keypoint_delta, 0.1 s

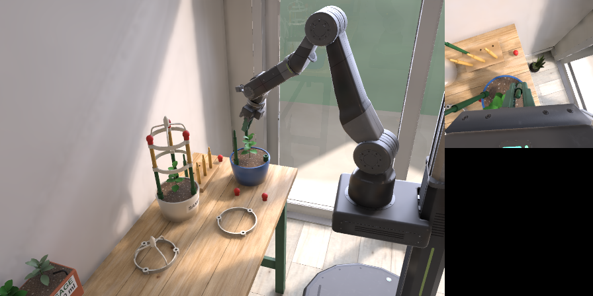R 43 783 1455, -30 93 20, 56 0 83, 13. Base. Camera 988, -4 52 86, 100 7 0

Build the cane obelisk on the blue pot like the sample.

R500499501486502474518502522 B500500500
